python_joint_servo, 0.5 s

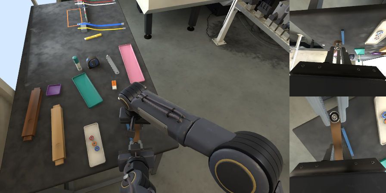R joints -20 62 6 57 -26 71 45, 590 0 92, 0 0 -100, 21 98 0, 24. L joints -74 58 -55 118 -22 -9 58, 511 16 110, 72 -5 -69, 7 100 0, 21. Torso joints 536. Base. Camera 318 19 714, 55 -11 -83, -18 -98 0
right.servo_j([-0.342, 1.083, 0.107, 1.003, -0.447, 1.232, 0.792])
right.gripper.move(0.024)
left.servo_j([-1.284, 1.019, -0.968, 2.053, -0.382, -0.155, 1.004])
left.gripper.move(0.021)
torso.move(0.536)
base.move(0.000, 0.000, 0.000)

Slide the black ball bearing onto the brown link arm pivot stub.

right.servo_j([-0.342, 1.083, 0.107, 1.003, -0.446, 1.233, 0.792])
right.gripper.move(0.000)
left.servo_j([-1.306, 1.055, -0.975, 2.035, -0.337, -0.112, 1.037])
left.gripper.move(0.020)
